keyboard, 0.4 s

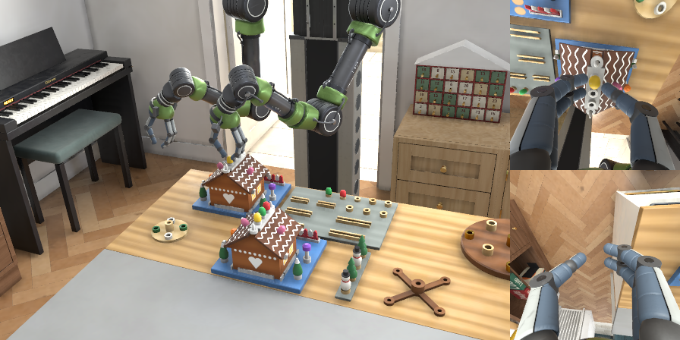R -386 837 1790, -18 98 -11, 92 13 -38, 25, tips 0 -21 146, 12 21 147, -12 21 147. L -127 758 1511, 2 100 -1, -92 2 39, 20, tips 0 18 145, 12 -18 146, -12 -20 147. Base. Camera 951, -3 48 88, 100 7 0

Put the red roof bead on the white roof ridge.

L> d82 r8 w1 q7 z4
